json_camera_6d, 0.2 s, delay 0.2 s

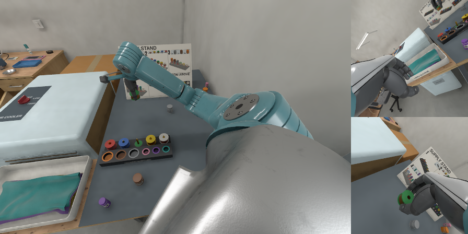R -183 -103 589, 0 69 73, -31 -69 65, 34, tips 16 21 124, 21 71 126, 4 70 124. L -411 325 208, -10 51 85, 40 80 -44, 32, tips 15 -23 124, 21 -70 125, 4 -70 125. Base. Head -59 46. Camera 523, 0 -70 -72
{"right": {"position": [-0.183, -0.103, 0.589], "rotation": [-0.950, 0.230, -0.213, -0.313, -0.690, 0.653], "gripper": 0.034, "thumb": [0.016, 0.021, 0.124], "index": [0.021, 0.071, 0.126], "middle": [0.004, 0.070, 0.124]}, "left": {"position": [-0.411, 0.325, 0.208], "rotation": [0.910, -0.297, 0.289, 0.402, 0.805, -0.437], "gripper": 0.032, "thumb": [0.015, -0.023, 0.124], "index": [0.021, -0.070, 0.125], "middle": [0.004, -0.070, 0.125]}, "base": [0.000, 0.000, 0.000], "head": [-1.030, 0.801]}

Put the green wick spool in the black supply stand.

{"right": {"position": [-0.196, 0.004, 0.555], "rotation": [-0.913, 0.290, -0.287, -0.408, -0.655, 0.636], "gripper": 0.019, "thumb": [0.017, 0.036, 0.121], "index": [0.021, 0.062, 0.124], "middle": [0.005, 0.064, 0.123]}, "left": {"position": [-0.411, 0.325, 0.208], "rotation": [0.910, -0.297, 0.289, 0.402, 0.805, -0.436], "gripper": 0.031, "thumb": [0.015, -0.023, 0.124], "index": [0.021, -0.071, 0.125], "middle": [0.004, -0.070, 0.125]}, "base": [0.000, 0.000, 0.000], "head": [-1.028, 0.801]}
